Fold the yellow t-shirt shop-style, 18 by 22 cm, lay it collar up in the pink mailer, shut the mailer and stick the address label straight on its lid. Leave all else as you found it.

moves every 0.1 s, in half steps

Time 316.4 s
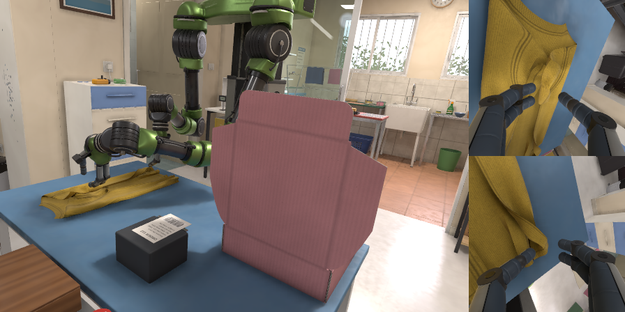C516 R420591536462588529447453571035t500473646i512526646m488525646e453568609 L392588470460587528420452537035t500527646i512475647m488474647e499565495

R498484494478518482500 L521472481486494476500
R497486492478518484500 L521472481486496476500
R497488492478518484500 L519470482486496476500
R496490495478518484500 L516470485487496477500
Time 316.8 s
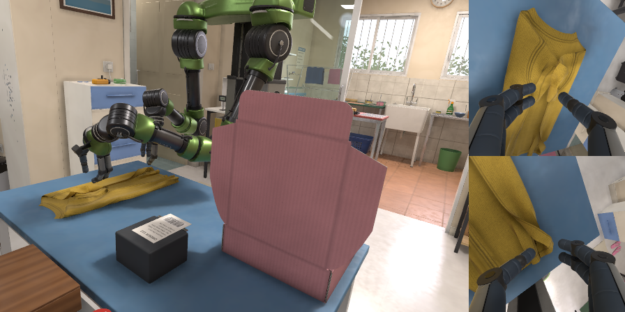C516 R419589535474594520451469581035t500473646i512526646m488525646e455568609 L396584467473594519413468538035t500527646i512475647m488474647e496563494

R496492495480518485500 L513470485487494480500
R496494498483518485500 L513472487488494481500
R496496498486518488500 L511470489489494483500
R496496498486520488500 L510468490490496485500
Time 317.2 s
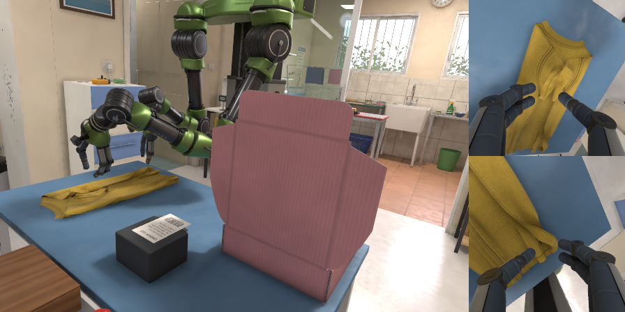C516 R419588534483598513457480588035t500473646i512526646m488525646e458568610 L398579464482598513409479537035t500527646i512475647m488474647e492562492

R496496498487520487500 L508468491490496485500
R496496498487520487500 L508470491489496486500
R496496498489518489500 L507472492490496487500
R496496498490518490500 L505472493490496487500
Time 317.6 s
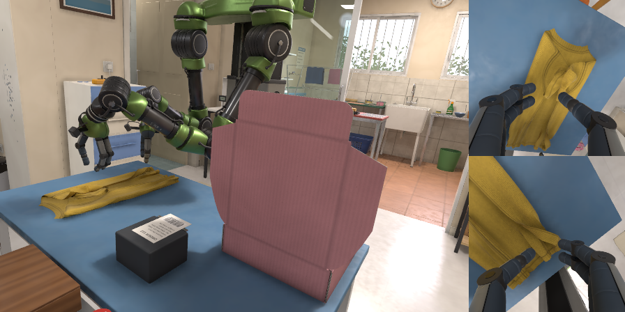C516 R418588533492599508467490594035t500473646i512526646m488525646e461568610 L399574463490599506407489535035t500527646i512475647m488474647e488560491

R497496500491516492500 L505474496493496488500
R496498501491514492500 L505478496494498489500
R497498500492512493500 L503482498495498491500
R498500501493510495500 L503484498495498494500
